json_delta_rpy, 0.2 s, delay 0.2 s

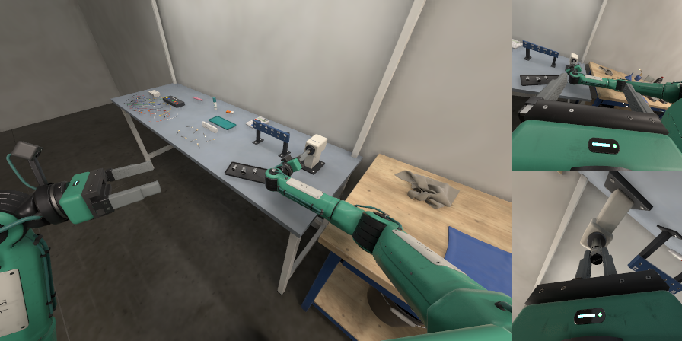R 808 -294 126, 66 -75 0, 54 48 -69, 21. L 443 174 384, 44 -89 -7, -86 -45 26, 110. Camera 140 -8 645, 75 -8 -66, -11 -99 0

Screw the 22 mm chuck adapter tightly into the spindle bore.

{"right": {"position": {"x": 0.0, "y": 0.1, "z": 0.0}, "grip": 0.10}, "left": {"position": {"x": 0.0, "y": 0.1, "z": 0.0}}}
